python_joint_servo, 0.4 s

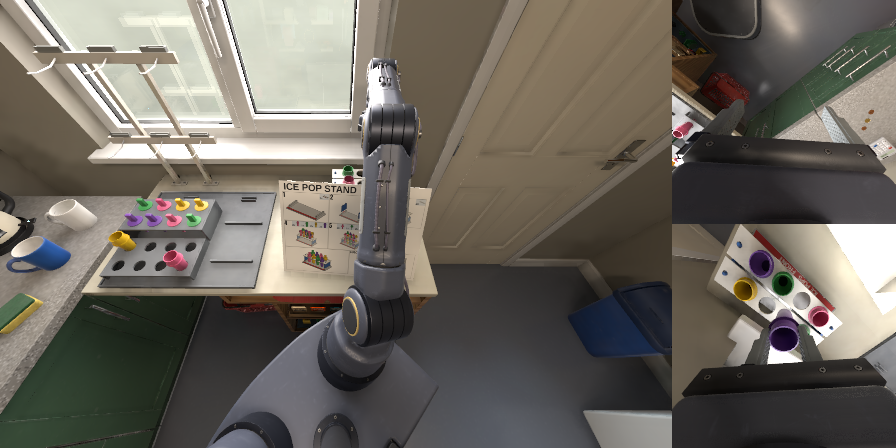R joints 29 34 -27 46 2 88 -50, 425 -623 231, 0 0 -100, 0 100 0, 37. L joints 28 1 2 81 -18 89 -28, 343 463 322, 0 0 -100, 0 100 0, 110. Torso joints 582. Base. Head -45 53. Camera 25 -53 688, 43 -43 -80, -70 -71 0
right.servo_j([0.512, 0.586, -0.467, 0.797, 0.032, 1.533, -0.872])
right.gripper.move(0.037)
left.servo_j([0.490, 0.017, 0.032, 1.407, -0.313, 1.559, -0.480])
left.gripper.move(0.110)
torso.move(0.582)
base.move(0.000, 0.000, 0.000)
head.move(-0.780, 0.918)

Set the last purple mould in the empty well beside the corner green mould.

right.servo_j([0.514, 0.670, -0.453, 0.712, 0.047, 1.540, -0.836])
right.gripper.move(0.001)
left.servo_j([0.491, 0.015, 0.031, 1.408, -0.313, 1.559, -0.481])
head.move(-0.778, 0.918)
